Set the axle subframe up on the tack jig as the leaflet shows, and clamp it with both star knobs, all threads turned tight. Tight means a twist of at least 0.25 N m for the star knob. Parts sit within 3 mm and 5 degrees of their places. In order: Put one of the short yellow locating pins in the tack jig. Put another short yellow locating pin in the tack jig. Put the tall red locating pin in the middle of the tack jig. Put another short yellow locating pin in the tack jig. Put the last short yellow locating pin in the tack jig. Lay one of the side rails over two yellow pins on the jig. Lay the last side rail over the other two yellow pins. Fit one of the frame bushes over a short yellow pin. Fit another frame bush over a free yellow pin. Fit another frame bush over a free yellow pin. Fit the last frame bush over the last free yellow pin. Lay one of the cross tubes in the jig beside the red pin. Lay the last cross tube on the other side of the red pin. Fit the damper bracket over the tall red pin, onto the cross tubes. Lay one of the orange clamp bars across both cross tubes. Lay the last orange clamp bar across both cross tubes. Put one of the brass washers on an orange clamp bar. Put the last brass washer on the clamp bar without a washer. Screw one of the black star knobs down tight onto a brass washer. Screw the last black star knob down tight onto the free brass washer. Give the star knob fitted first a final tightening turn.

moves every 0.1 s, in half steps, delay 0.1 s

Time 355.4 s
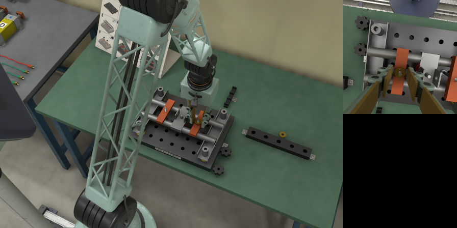C555 R512811461500600499409500542038e484621417

hold
R502480500
R510460501500500500514
R534446500
R562450500500500500500
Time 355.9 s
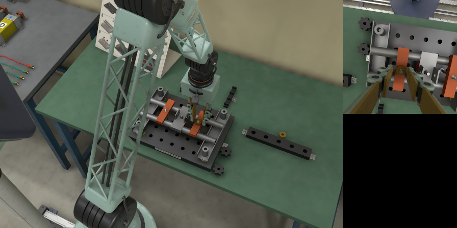C555 R515804461500600500409500542041e482618411

R586466498
R600482497
R608494498
R608496498
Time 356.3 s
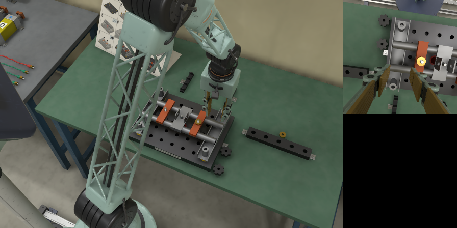C555 R532799461499600500409499542052e487618407

R606500499
R608504498
R608504496
R608506498
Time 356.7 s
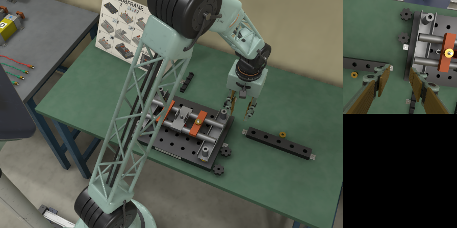C555 R555798461498600500409498542052e500623408

R606512499
R606516499
R606522499
R604530497
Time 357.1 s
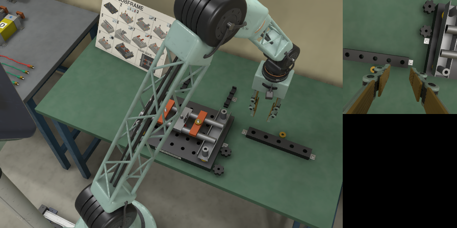C555 R580801460498600500409498542052e517633409

R598544499
R592556498
R574568499
R554574498
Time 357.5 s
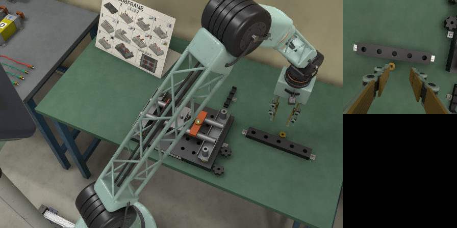C555 R599812460497600499409498542052e532645413

R528566500
R512550499
R504526500
R500510500
